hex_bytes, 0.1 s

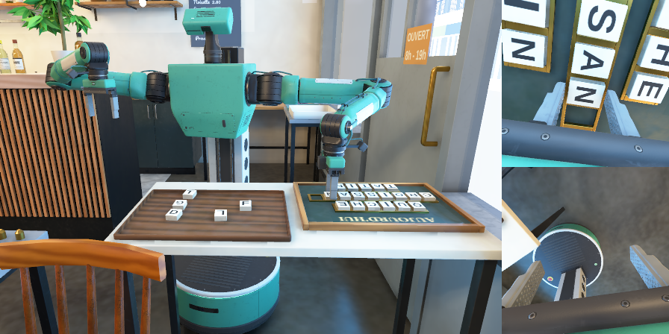R -533 175 1215, 0 100 0, -90 0 43, 110. L 252 391 994, 0 100 -1, -3 -1 -100, 51. Base. Camera 429, 0 30 95, 100 1 0

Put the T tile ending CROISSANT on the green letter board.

8008008008008008000007DE7FD7B47FF7FE847896800800800
